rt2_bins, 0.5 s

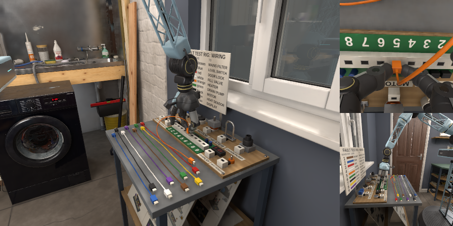R 777 -7 61, 14 6 -99, -4 100 5, 9, tips 0 -17 174, 30 94 176, 0 16 177, -30 94 177. Base. Camera 354 -707 447, 40 84 -36, 90 -44 -2

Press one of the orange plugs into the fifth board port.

0 129 128 131 128 128 128 224 128 110 134 128 128 128 128 154 140 128 128 128 128 128 128
